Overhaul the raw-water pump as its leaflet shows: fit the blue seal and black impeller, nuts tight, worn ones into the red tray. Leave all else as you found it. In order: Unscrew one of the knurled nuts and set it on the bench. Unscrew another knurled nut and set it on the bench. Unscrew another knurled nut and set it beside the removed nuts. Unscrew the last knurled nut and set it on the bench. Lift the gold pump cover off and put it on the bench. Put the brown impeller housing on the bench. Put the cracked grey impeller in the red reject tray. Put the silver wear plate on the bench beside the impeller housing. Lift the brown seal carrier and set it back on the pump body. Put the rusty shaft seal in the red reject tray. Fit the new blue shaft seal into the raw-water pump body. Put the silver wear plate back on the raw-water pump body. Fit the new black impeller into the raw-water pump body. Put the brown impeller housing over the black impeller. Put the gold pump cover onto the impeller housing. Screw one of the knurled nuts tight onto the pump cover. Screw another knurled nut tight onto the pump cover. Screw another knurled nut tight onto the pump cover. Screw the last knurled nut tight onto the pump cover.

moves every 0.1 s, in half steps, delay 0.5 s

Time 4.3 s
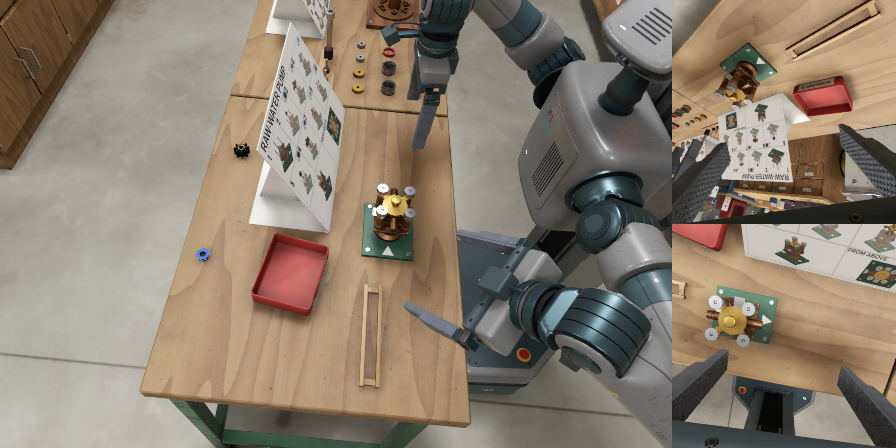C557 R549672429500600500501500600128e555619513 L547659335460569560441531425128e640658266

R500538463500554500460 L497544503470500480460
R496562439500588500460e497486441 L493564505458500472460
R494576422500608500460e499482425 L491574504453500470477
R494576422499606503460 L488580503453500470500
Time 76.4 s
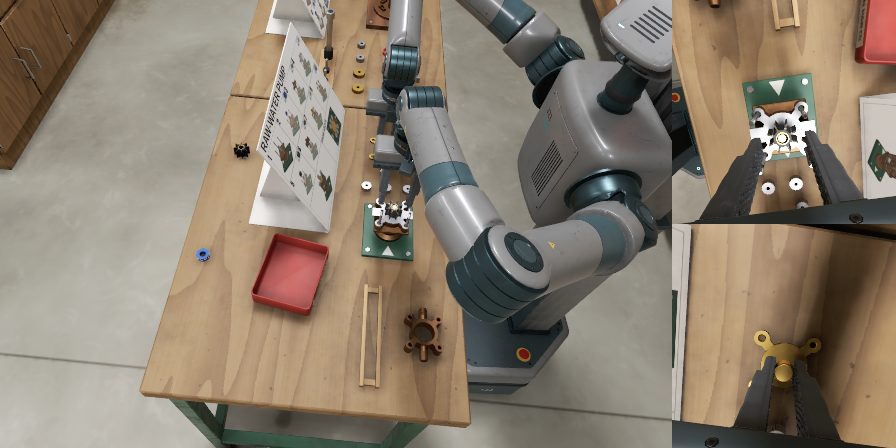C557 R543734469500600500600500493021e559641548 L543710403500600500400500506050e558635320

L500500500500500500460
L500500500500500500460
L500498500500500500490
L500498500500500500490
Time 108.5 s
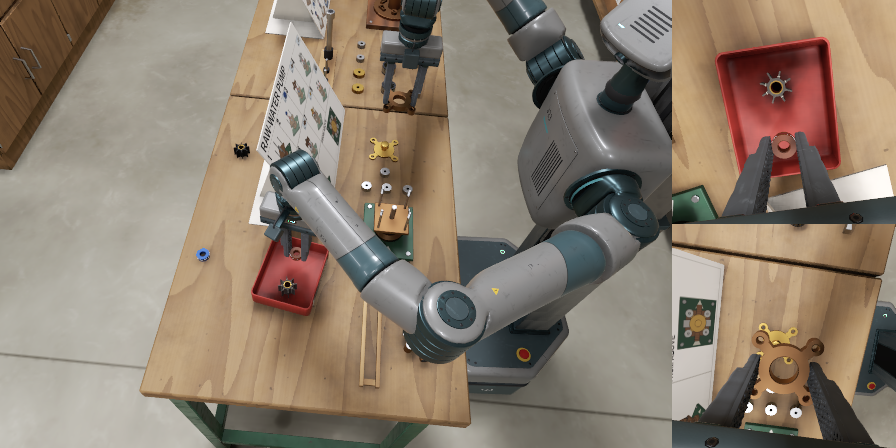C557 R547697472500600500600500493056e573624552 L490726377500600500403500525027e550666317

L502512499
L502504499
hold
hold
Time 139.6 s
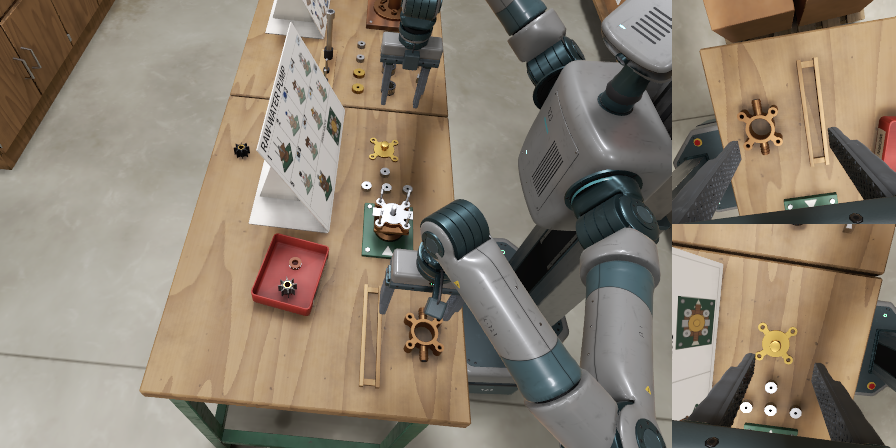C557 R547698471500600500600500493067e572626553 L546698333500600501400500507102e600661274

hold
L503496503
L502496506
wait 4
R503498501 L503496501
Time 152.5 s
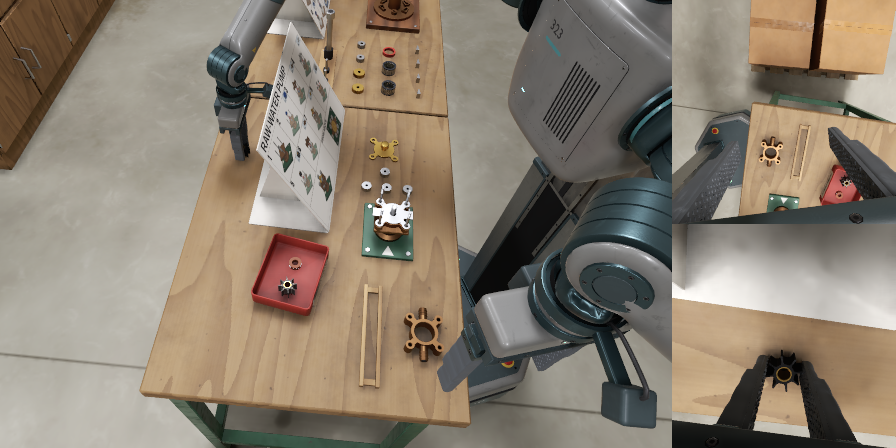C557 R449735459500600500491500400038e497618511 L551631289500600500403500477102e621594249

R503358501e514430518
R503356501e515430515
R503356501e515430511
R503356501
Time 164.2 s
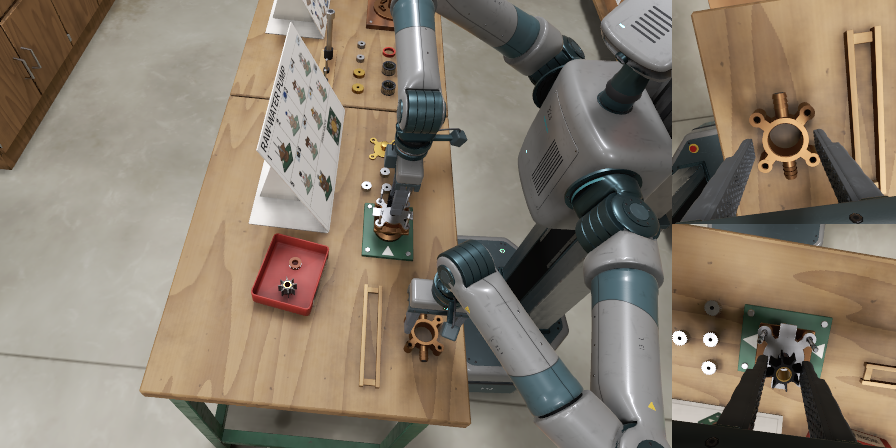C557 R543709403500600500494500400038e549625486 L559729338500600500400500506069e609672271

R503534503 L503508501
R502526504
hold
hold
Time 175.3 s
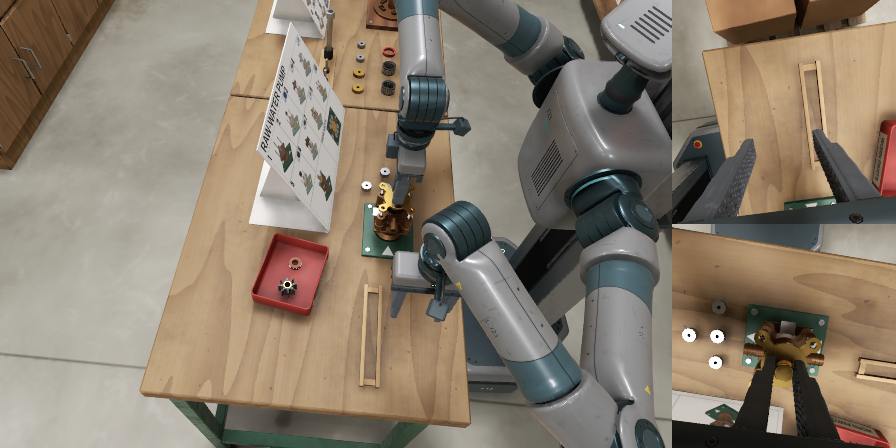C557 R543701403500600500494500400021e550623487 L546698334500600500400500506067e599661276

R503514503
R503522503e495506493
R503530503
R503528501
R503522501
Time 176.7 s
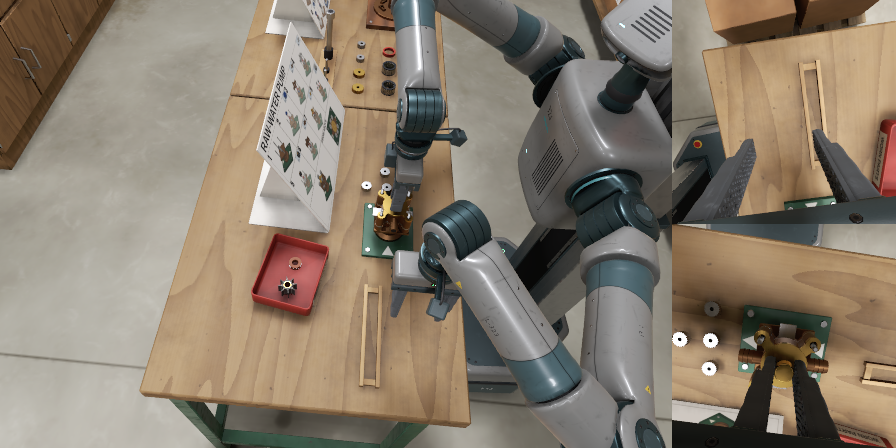C557 R543708403500600500493500400021e549625486 L547698334500600500400500506067e599661276

R507430512500432500500
R516412534500406500500
R529418566500388500500
R544440595500380500500
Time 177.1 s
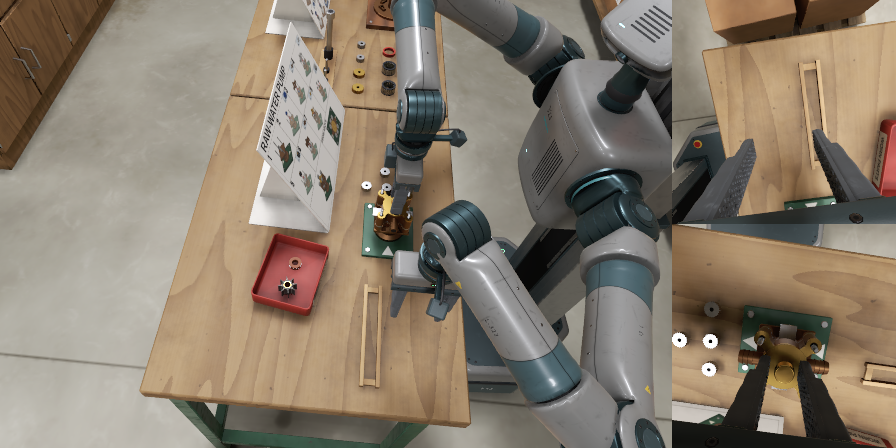C557 R543708403500600500495500400033e549625486 L546698334500600500400500506067e599661276

R551480613500376500500
R553522617502376499500
R547564602502376499500
R537598578502376499500e467602568
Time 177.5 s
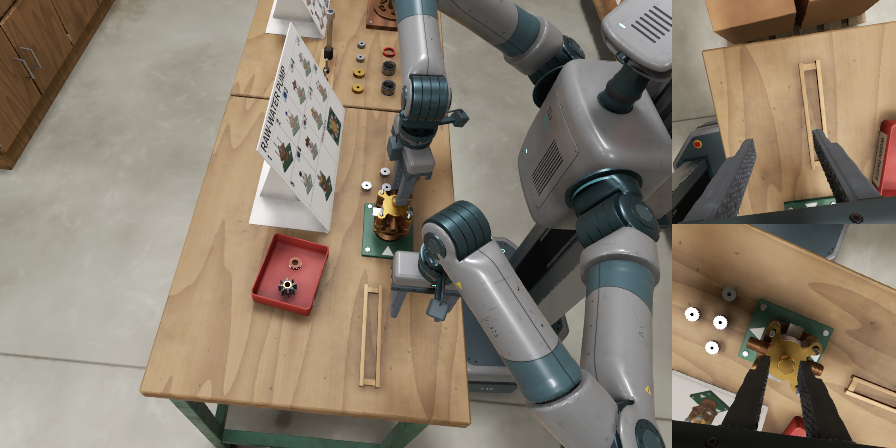C557 R545696407500600500541500409033e549624492 L547698334500600500400500506067e599661276

R527622554502376499500e464614543
R519634535502376499500e464620524
R514630522502384499500e468616511
R510614513502400499500
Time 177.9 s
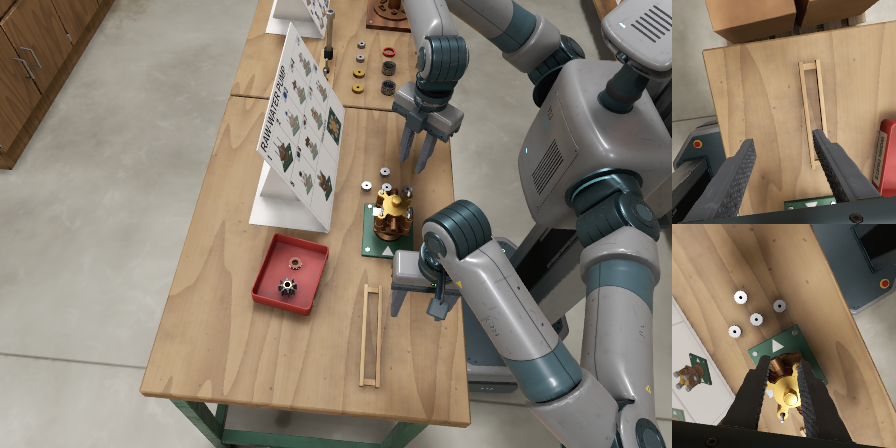C557 R552695423499600499586501450033e547632510 L547698334500600500400500506067e599661276

R507582506500428500500
R503546503500458500500
R503518501
hold
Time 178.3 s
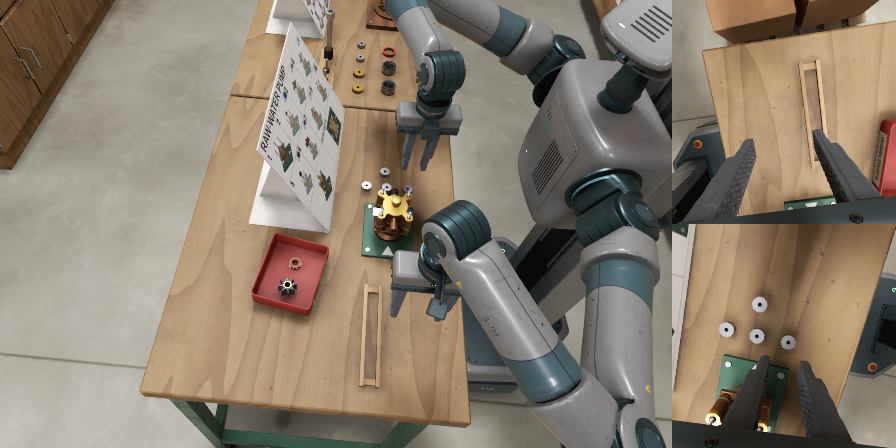C557 R556718432499600500596501527033e541651516 L546698334500600500400500506067e599661275

hold
hold
R502510504
R502522504
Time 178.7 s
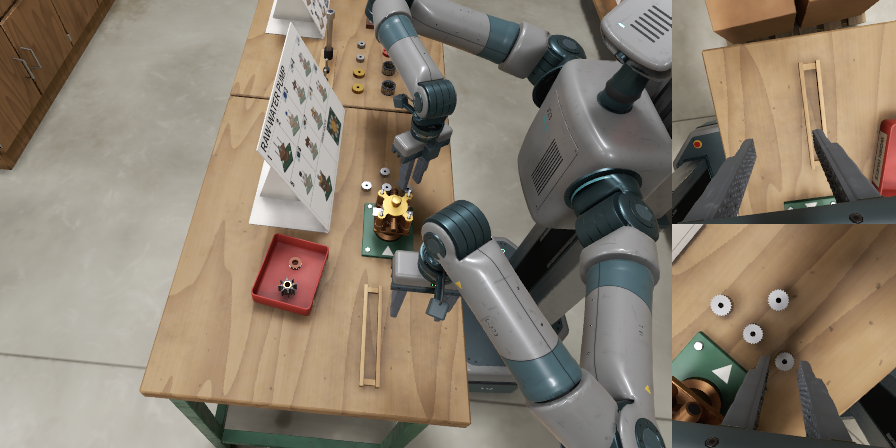C557 R556729433500600500583500556033e539660516 L546698334500600500400500506067e599661275

R502534504
R503536503
R503528503
R503518501
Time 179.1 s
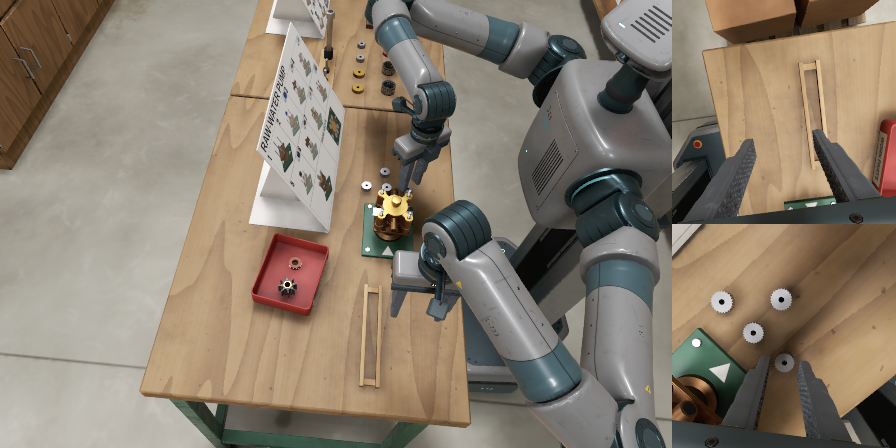C557 R556729433499600500583500556033e539660516 L547698334500600500400500506067e599661275

R503510501
hold
hold
hold
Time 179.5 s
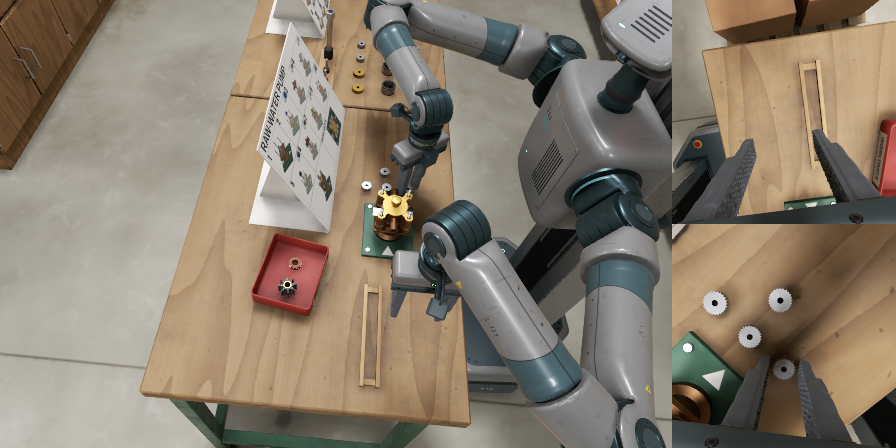C557 R557735433500600500583500556033e538665516 L546698334500600500400500506067e599661275

R502498504500500500467
hold
hold
hold
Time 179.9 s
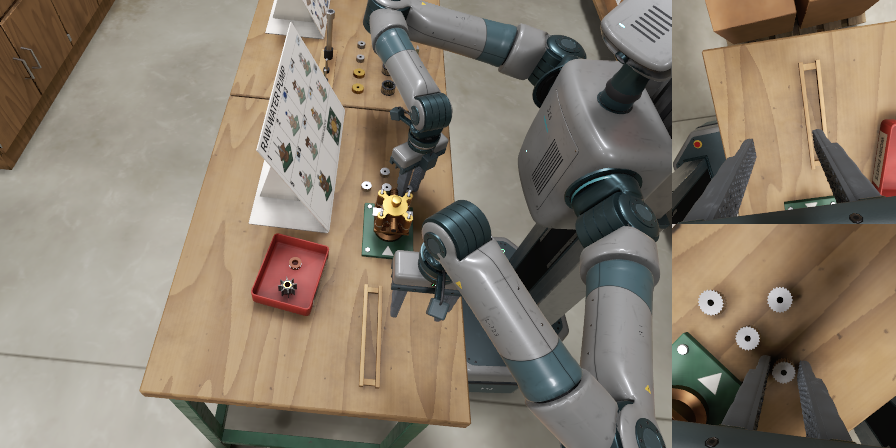C557 R557736433500600500583500556033e538666516 L547698334500600500400500506067e599661275

hold
hold
hold
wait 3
R503476501500478500500
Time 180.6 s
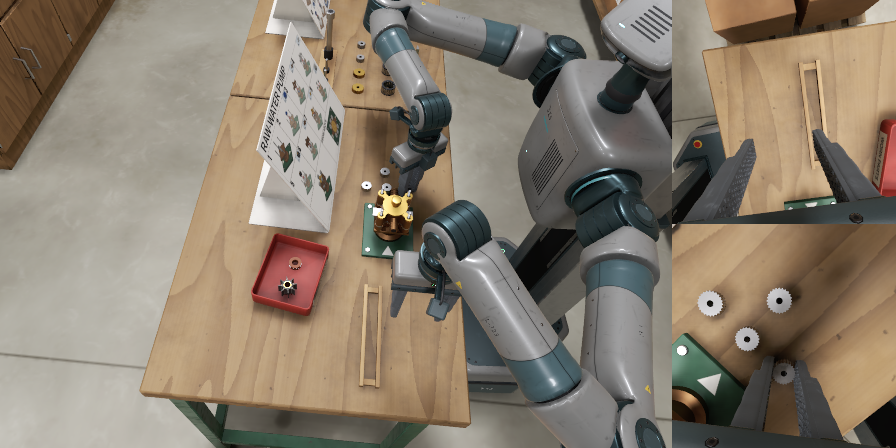C557 R557736433500600500583500556024e538666516 L547698334500600500400500506067e599661275

R502450499500452500500
R500426496500420500500
R501414491500400500500
R498410486500388500500e503462481
R496408480500382500500e502464478
R496408474500380500500e500470468
R494410470500380500500e497478462
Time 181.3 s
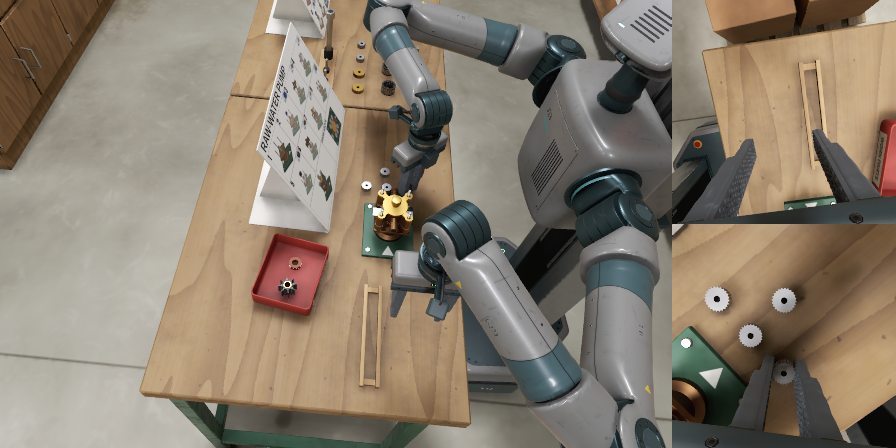C557 R556730433500600500568500573024e539663516 L546698334500600500400500506067e599661275

R494414466500380500500e503458460
R493416462500380500500e507446454
R490424450500380500500e511434448
R488438440500380500500e506454437
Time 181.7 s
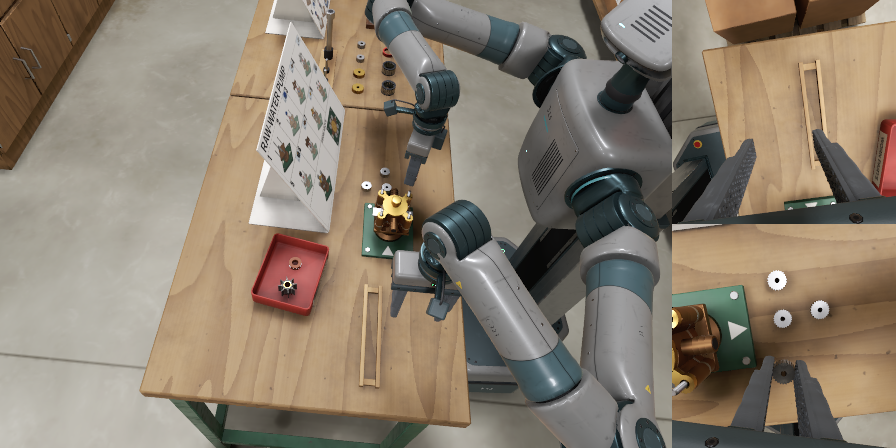C557 R556715430500600500508500600024e539656513 L547698334500600500400500506067e599661275

R486468430501380502500e497488425
R485498428499382503500e487526423
R488524444498402501500e484544442
R492538466498428501500
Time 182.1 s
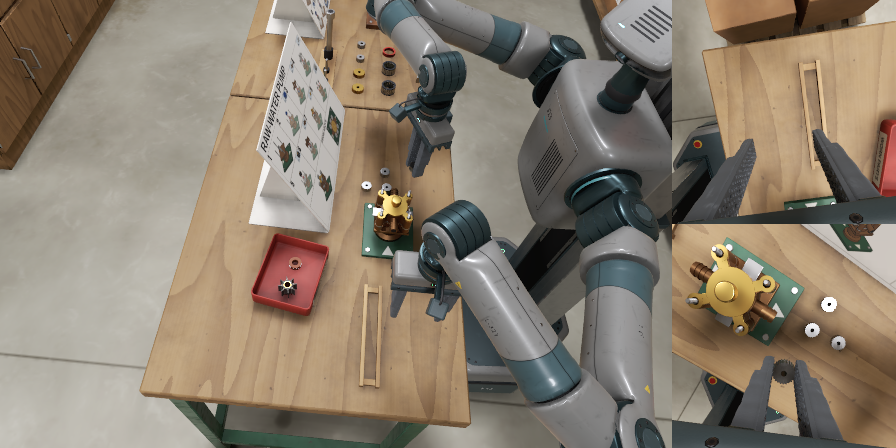C557 R554703424500600500450500587024e540648505 L546698334500600500400500506067e599661276

R499530487498458501500
hold
R503504501
hold
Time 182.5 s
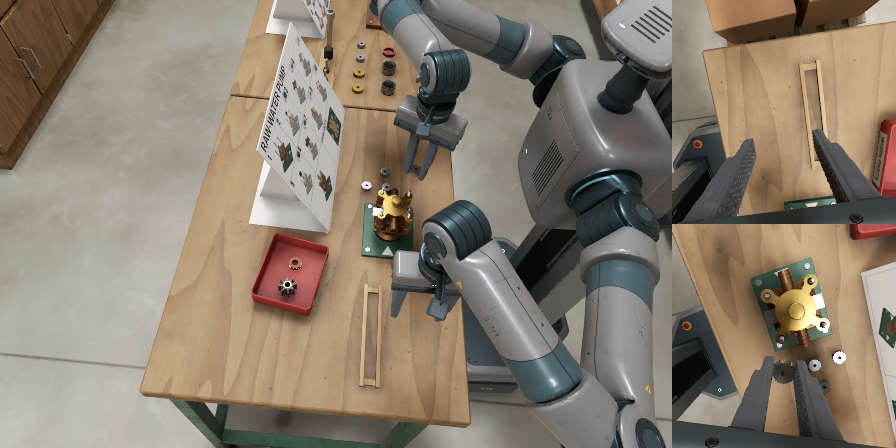C557 R552698412500600500407500536024e539649493 L547698334500600500400500506067e599661276

hold
R501502502
R501506502
R503512501
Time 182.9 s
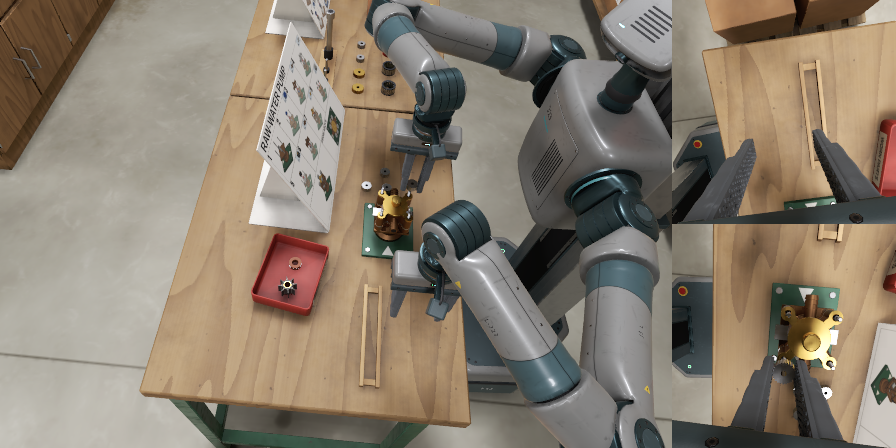C557 R551703410500600500401500512024e538653492 L546698334500600500400500506067e599661276

R503514501
R503516501
R503514501
R503514501
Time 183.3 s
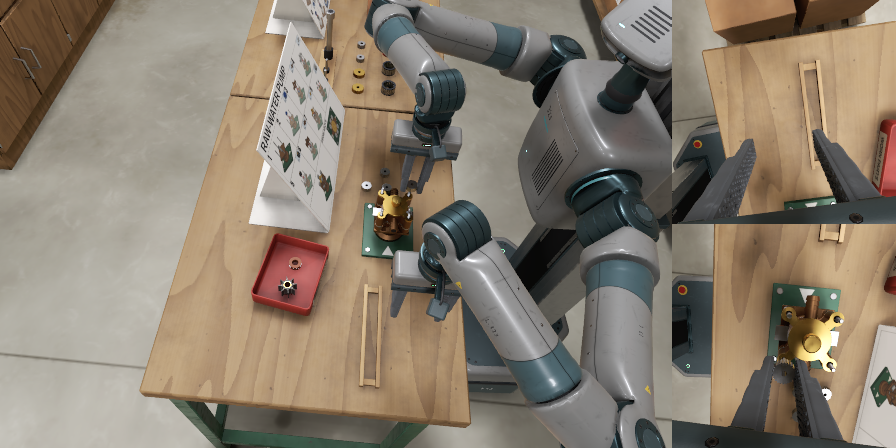C557 R551704409500600500401500511024e538653492 L547698334500600500400500506067e599661276

R503514501
hold
R503504501
hold
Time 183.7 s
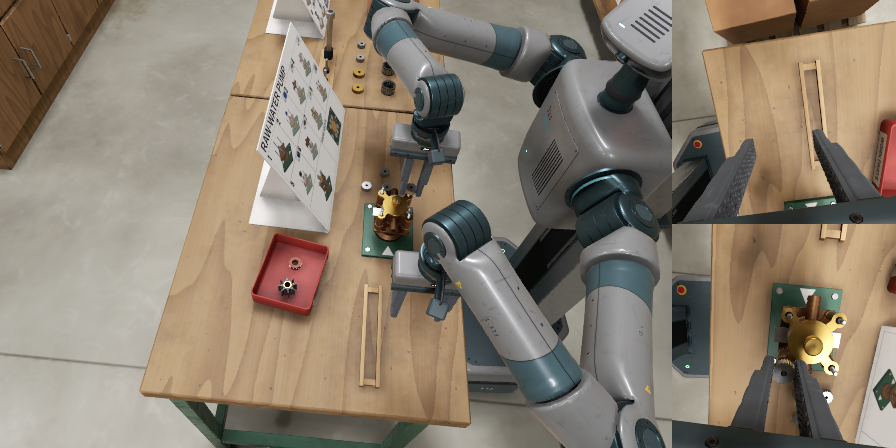C557 R551706409500600500401500511024e537655492 L546698334500600500400500506067e599661276

hold
R503504501500540500500
R503504501500582500500
R503504501500614500500e507472506
R503504501500618500510
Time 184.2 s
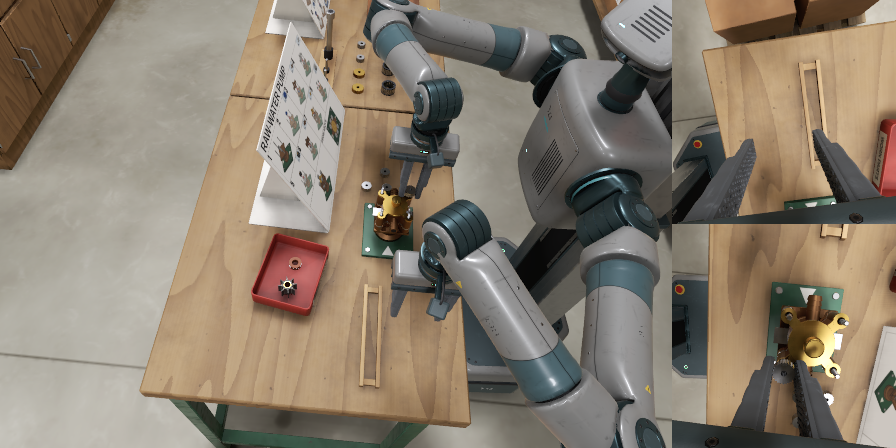C557 R551707409500600500401500511024e537656492 L547698334500600500400500506067e599661276

R503504501500586500503
R505504502500548500500
R522498510
R538498519
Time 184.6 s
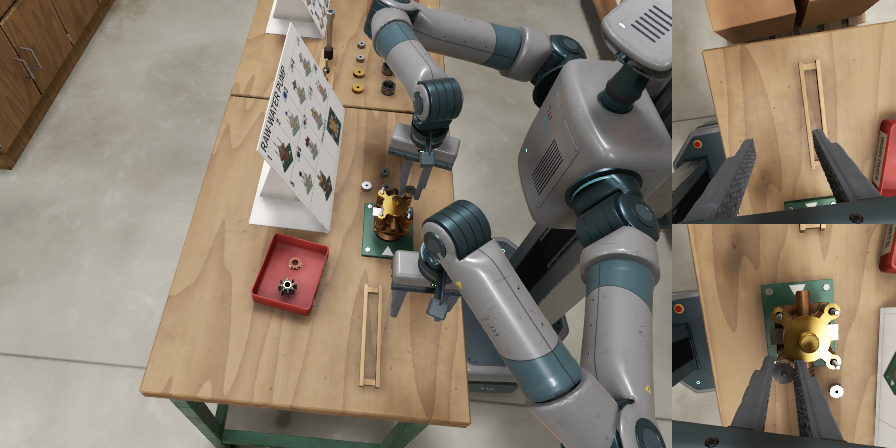C557 R551707409500600500415500553024e538653492 L546698334500600500400500506067e599661276

R530496526
R507496523
R468496496
R443498467
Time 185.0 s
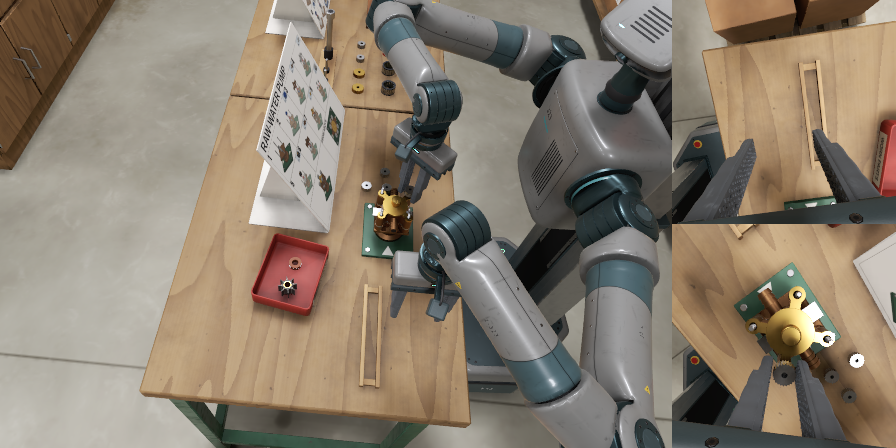C557 R551708410500600500434500575027e538651493 L546698334500600500400500506067e599661276

R453500455
R483500464
R529500501
R560498536
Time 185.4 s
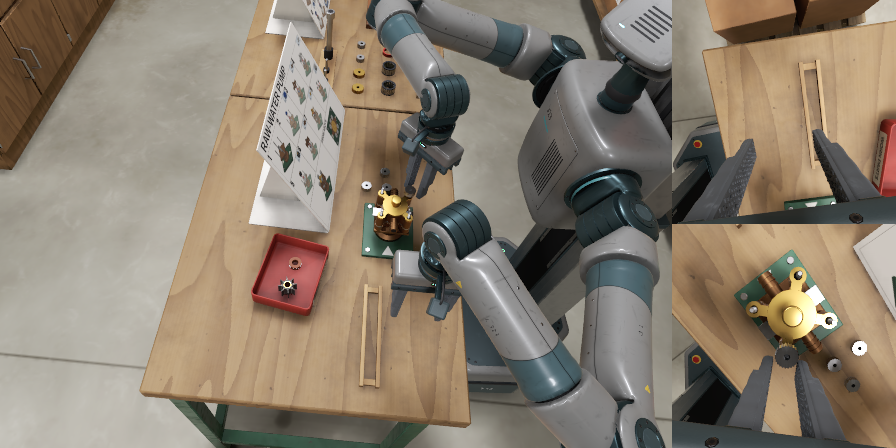C557 R553708411501600500434501575028e538651495 L547697334500600500400500506067e599661275

R554496551
R523496540e502498536
R477496501e499502509
R443500467
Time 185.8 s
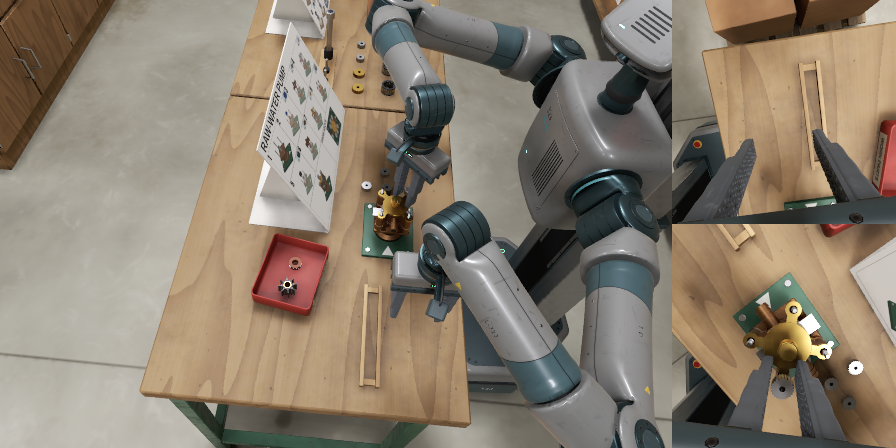C557 R548708407500600500434500575028e538651490 L546698334500600500400500506067e599661276

R452500453
R483500464
R531500502
R561498537
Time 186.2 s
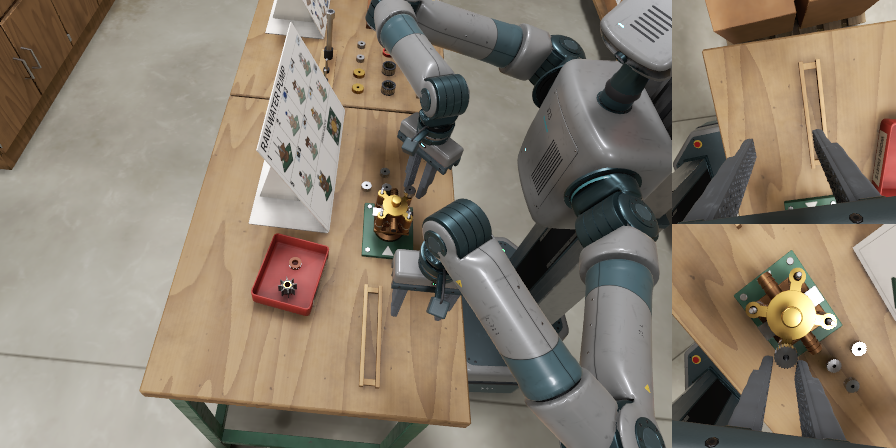C557 R553708412500600500433500575028e538651495 L547697334500600500400500506067e599661275

R554496551
R523496540
R477496501
R443500467
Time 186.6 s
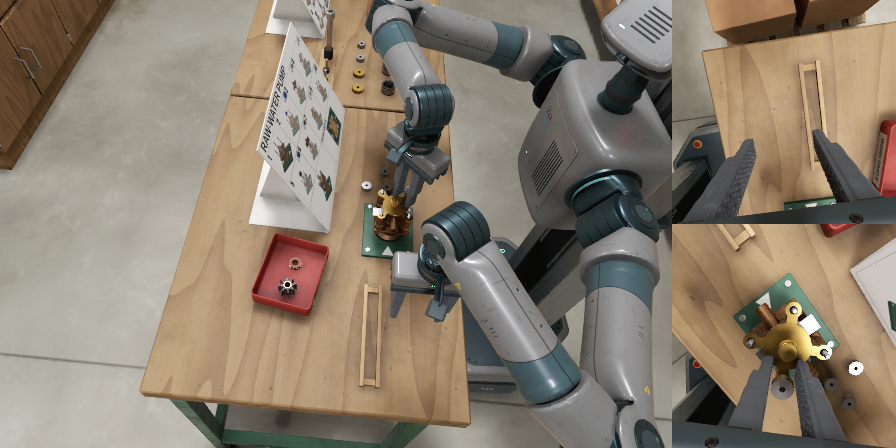C557 R548709406500600500434500575028e538651490 L546698334500600500400500506067e599661276

R452500453
R483500464
R531500502
R561498537e503490527
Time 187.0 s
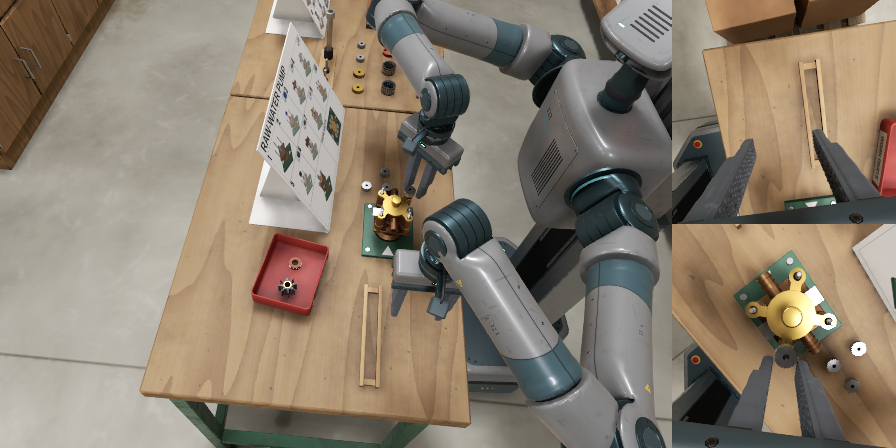C557 R554708413500600500434500575028e538651495 L547697334500600500400500506067e600661275

R554496551e502492542
R522496538
R475496502
R443500467
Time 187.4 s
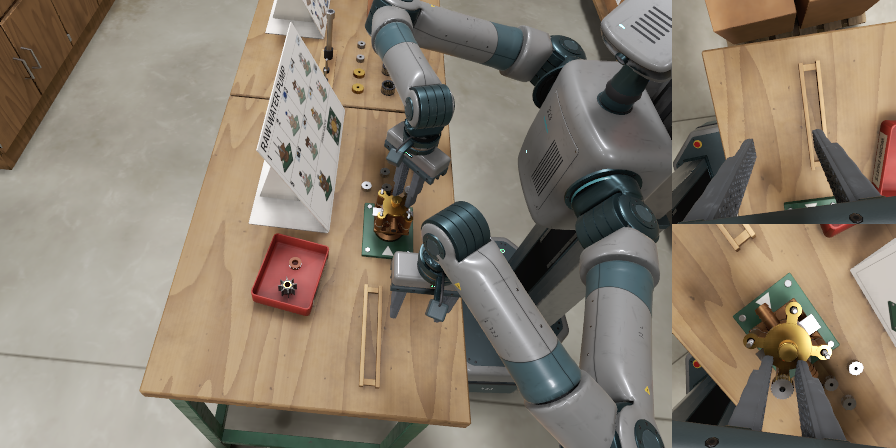C557 R548709407500600500434500575028e538652490 L546698334500600500400500506067e599661276

R453500455
R484500466
R531500502
R560498536
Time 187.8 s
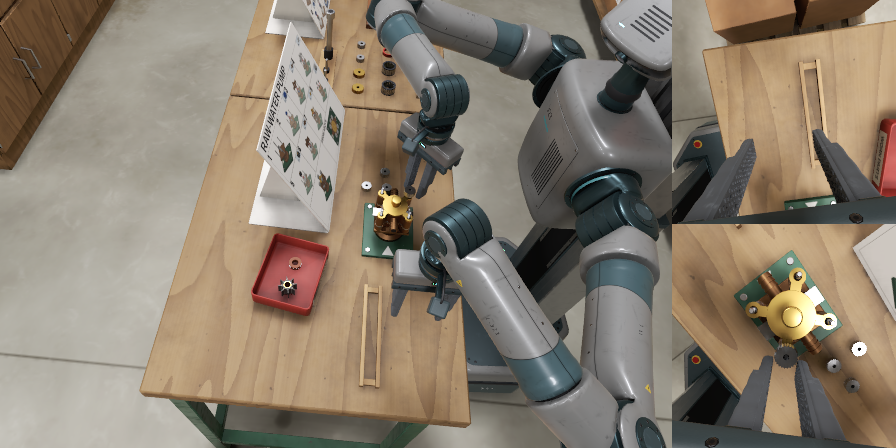C557 R554708412500600500434500575028e538651495 L547697334500600500400500506067e600661275

R553496549
R522496538
R477496501
R443500467
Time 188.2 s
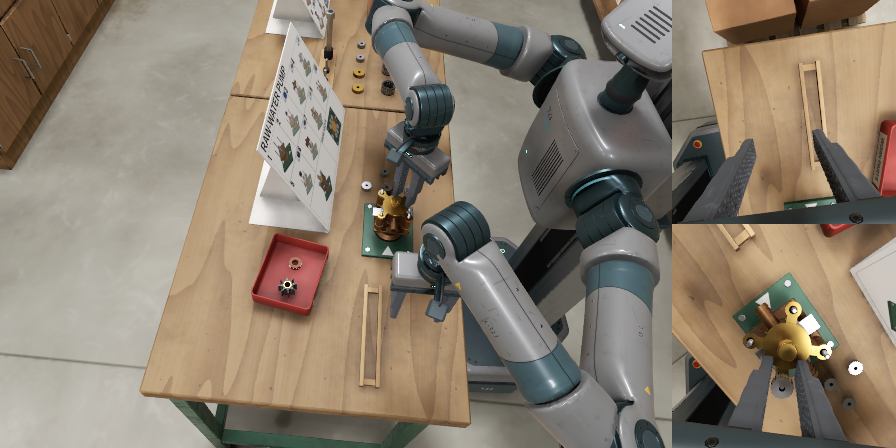C557 R549709407500600500434500575028e538652490 L546698334500600500400500506067e599661276

R453500455e498504460
R484500466e502494462
R531500502
R560498536
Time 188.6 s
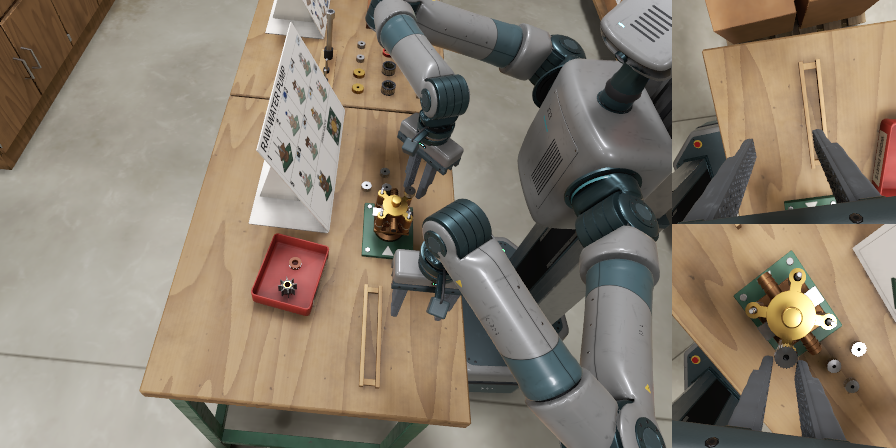C557 R553708411500600500433500575028e538651495 L547697334500600500400500506067e600661275

R553496549
R522496538
R477496501
R444500469
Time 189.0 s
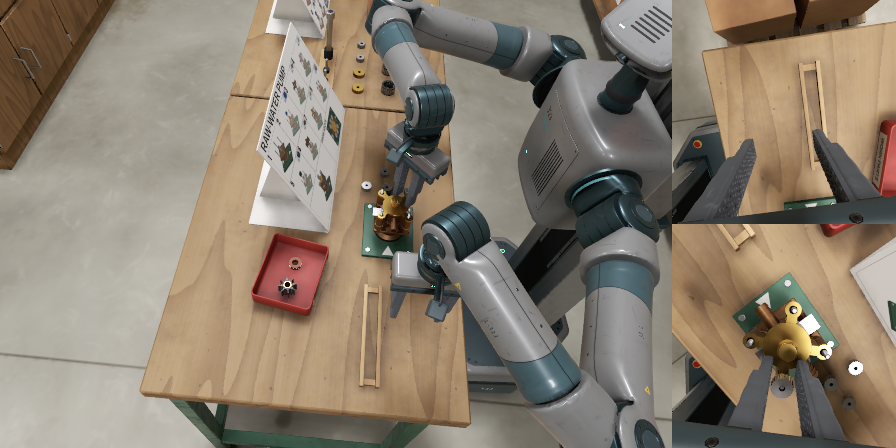C557 R549709407500600501434500575028e538651490 L546698334500600500400500506067e599661276

R453500455
R485500465
R531500502
R560498536
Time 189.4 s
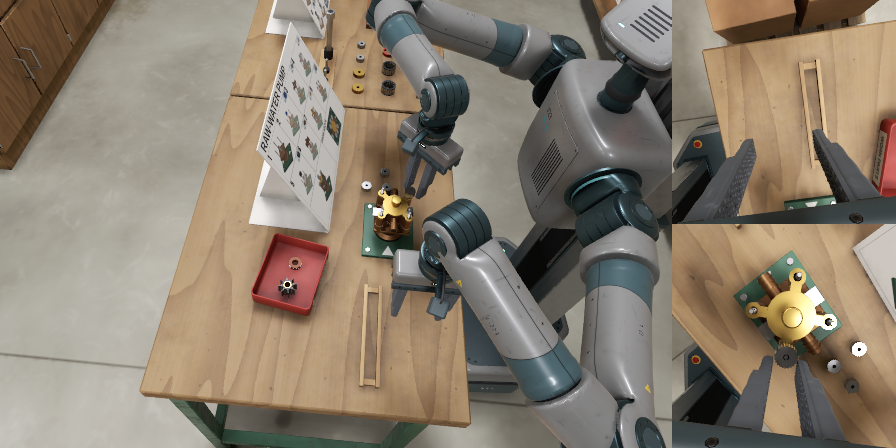C557 R553708411500600500433500575028e538651495 L547697334500600500400500506067e600661275

R553496549
R522496538
R477496501e499502509
R443500467
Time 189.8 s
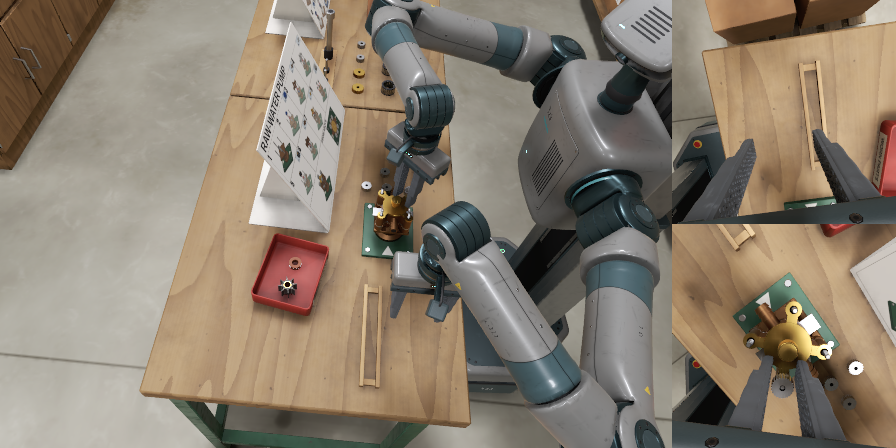C557 R549709408500600501434500575028e538652490 L546698334500600500400500506067e599661276

R453500455
R483500464
R529498501
R560498536
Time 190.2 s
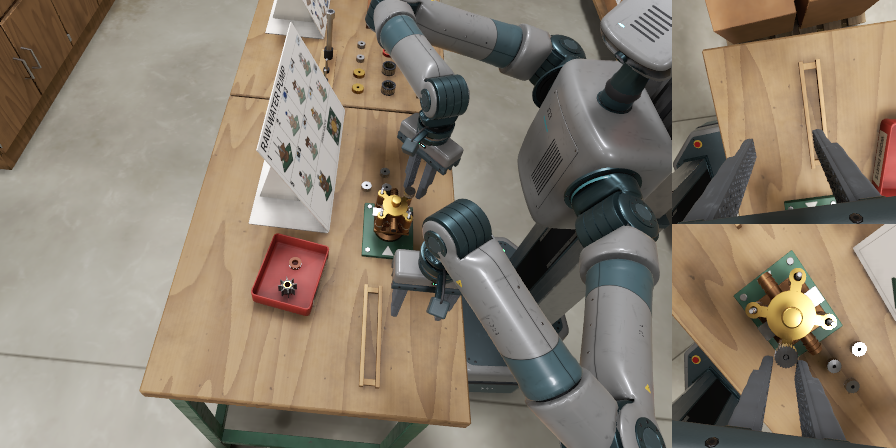C557 R553708411500600500433500575028e538652495 L547697334500600500400500506067e600661275

R555496553
R528496542
R478496505
R443500467
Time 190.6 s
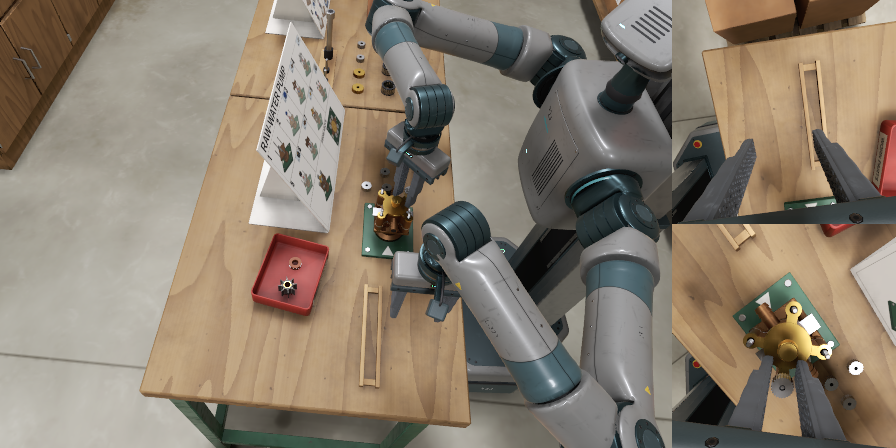C557 R549709407500600500434500575028e538651490 L546698334500600500400500506067e599661276

R452502453
R479502461
R526500500
R560496536
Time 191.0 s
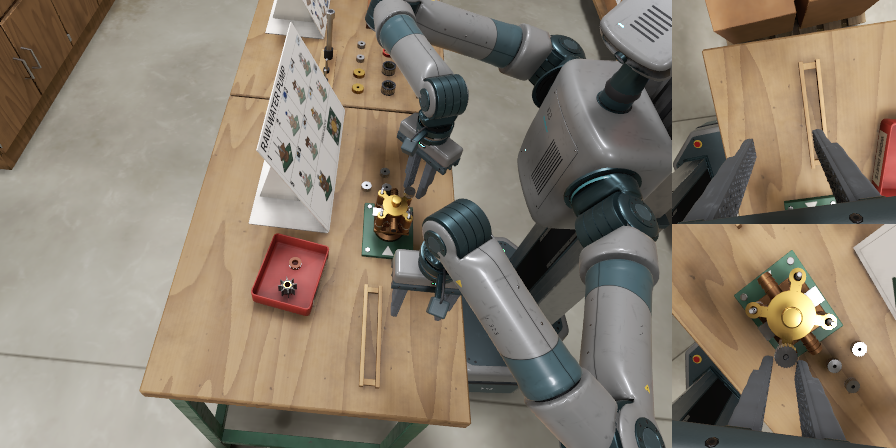C557 R554708413500600500434500575028e538651495 L547697334500600500400500506067e599661275

R555496553
R531496543
R501496513e501498513
R478498483e500500485
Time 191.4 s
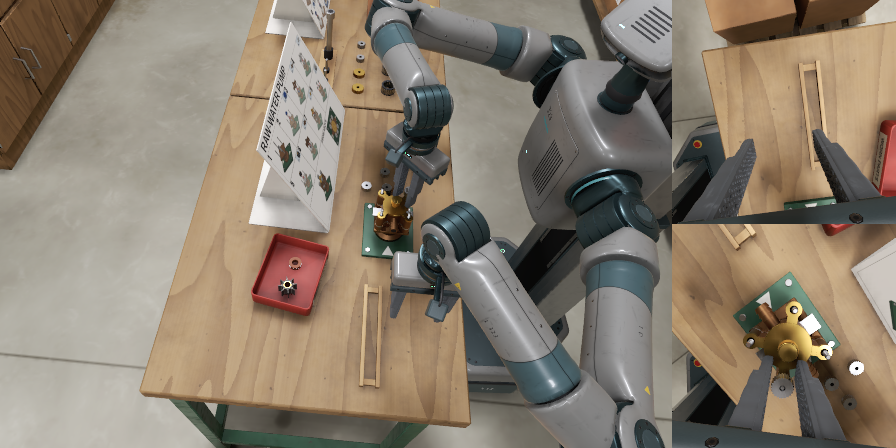C557 R548709406501600500434500575028e538652490 L546698334500600500400500506067e599661276

R479500476
R484500483
hold
hold
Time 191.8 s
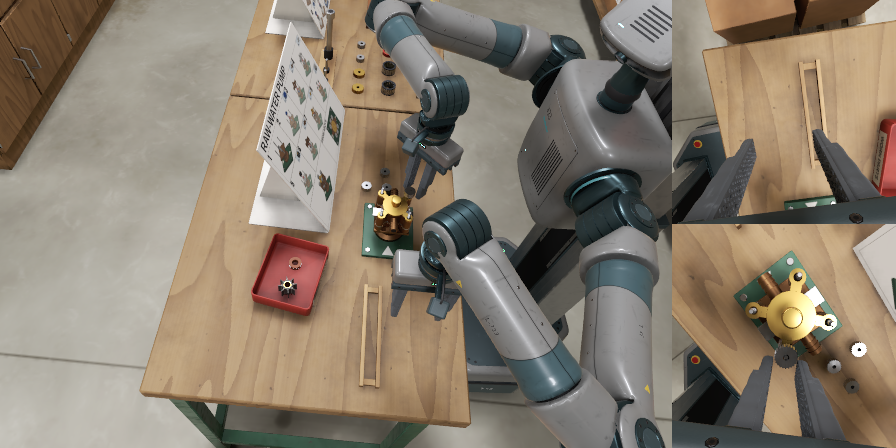C557 R554708413500600500434500575027e538652496 L547697334500600500400500506067e600661275

hold
hold
R503498501500500500473
hold
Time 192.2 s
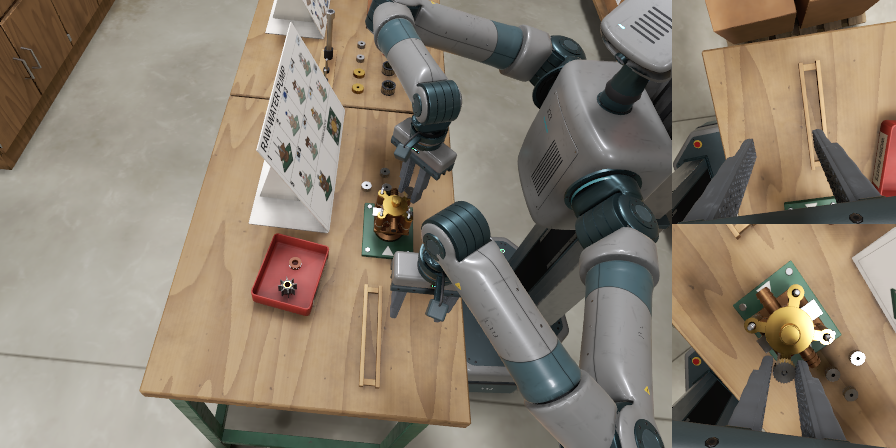C557 R551709409501600500434500575027e538651493 L546698334500600500400500506067e599661276

hold
hold
R503498501498526501500
R503498501498570501500
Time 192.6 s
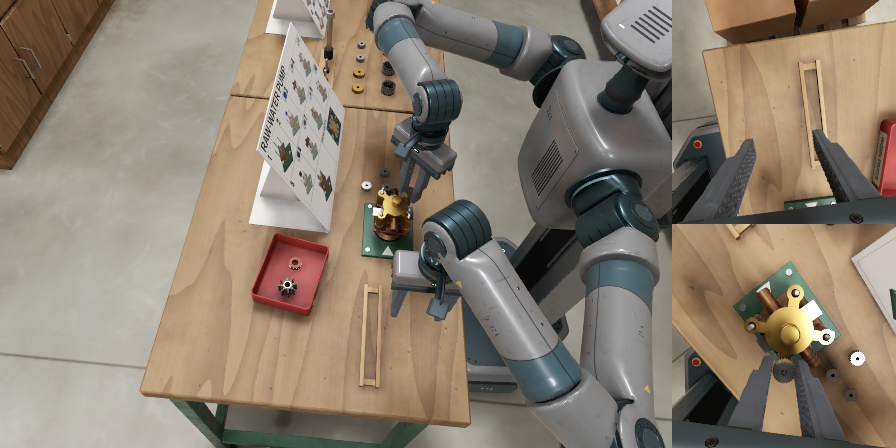C557 R551708410500600500434500575024e538651493 L546698334500600500400500506067e599661276

R503498501500612500500
R503498503500634500500
R503498501500642500500e513456505
R503498501500646500500
